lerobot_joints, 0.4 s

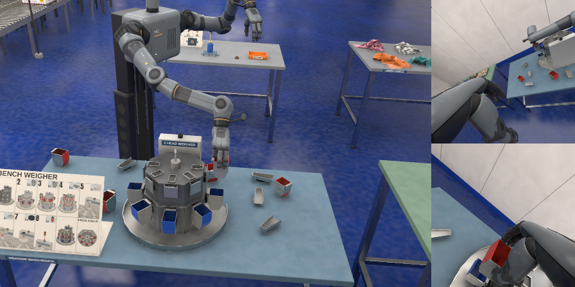R joints 55 29 -34 39 14 -74 76, 748 -408 1006, -1 -1 -100, 50 -87 1, 47, tips 16 13 123, 26 76 125, 6 76 125, -14 42 56. L joints 22 72 17 131 90 -94 17, 470 281 1312, 1 1 -100, -86 51 0, 69, tips 17 -4 124, 27 -89 125, 6 -89 125, -13 -40 67. Torso joints 792. Base. Camera 1412 -1554 1865, -45 74 -51, 84 54 5
{"right_j1.pos": 54.5, "right_j2.pos": 29.3, "right_j3.pos": -33.7, "right_j4.pos": 39.4, "right_j5.pos": 14.1, "right_j6.pos": -73.6, "right_j7.pos": 76.1, "right_grip.pos": 48, "right_thumb_x.pos": 16.2, "right_thumb_y.pos": 13.0, "right_thumb_z.pos": 123.5, "right_index_x.pos": 26.2, "right_index_y.pos": 76.0, "right_index_z.pos": 124.6, "right_middle_x.pos": 5.6, "right_middle_y.pos": 76.0, "right_middle_z.pos": 124.6, "right_ring_x.pos": -13.5, "right_ring_y.pos": 42.4, "right_ring_z.pos": 56.3, "left_j1.pos": 21.8, "left_j2.pos": 72.1, "left_j3.pos": 16.6, "left_j4.pos": 130.7, "left_j5.pos": 89.8, "left_j6.pos": -94.0, "left_j7.pos": 16.9, "left_grip.pos": 72, "left_thumb_x.pos": 17.0, "left_thumb_y.pos": -3.6, "left_thumb_z.pos": 123.7, "left_index_x.pos": 27.4, "left_index_y.pos": -89.2, "left_index_z.pos": 124.9, "left_middle_x.pos": 5.6, "left_middle_y.pos": -89.2, "left_middle_z.pos": 124.6, "left_ring_x.pos": -13.1, "left_ring_y.pos": -40.5, "left_ring_z.pos": 66.7, "t1.pos": 792.2, "forward.pos": 0.0, "left.pos": 0.0, "turn_left.pos": 0.0}

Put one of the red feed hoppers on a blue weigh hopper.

{"right_j1.pos": 53.9, "right_j2.pos": 28.6, "right_j3.pos": -34.1, "right_j4.pos": 37.1, "right_j5.pos": 13.9, "right_j6.pos": -70.4, "right_j7.pos": 76.4, "right_grip.pos": 33, "right_thumb_x.pos": 18.6, "right_thumb_y.pos": 33.9, "right_thumb_z.pos": 119.9, "right_index_x.pos": 25.3, "right_index_y.pos": 65.2, "right_index_z.pos": 122.8, "right_middle_x.pos": 5.6, "right_middle_y.pos": 65.0, "right_middle_z.pos": 121.8, "right_ring_x.pos": -13.5, "right_ring_y.pos": 43.3, "right_ring_z.pos": 56.3, "left_j1.pos": 21.7, "left_j2.pos": 72.0, "left_j3.pos": 16.6, "left_j4.pos": 130.6, "left_j5.pos": 89.8, "left_j6.pos": -94.0, "left_j7.pos": 16.8, "left_grip.pos": 72, "left_thumb_x.pos": 17.1, "left_thumb_y.pos": -3.7, "left_thumb_z.pos": 123.6, "left_index_x.pos": 27.6, "left_index_y.pos": -88.9, "left_index_z.pos": 124.8, "left_middle_x.pos": 5.6, "left_middle_y.pos": -88.9, "left_middle_z.pos": 124.6, "left_ring_x.pos": -13.2, "left_ring_y.pos": -40.4, "left_ring_z.pos": 66.8, "t1.pos": 792.2, "forward.pos": 0.0, "left.pos": 0.0, "turn_left.pos": 0.0}
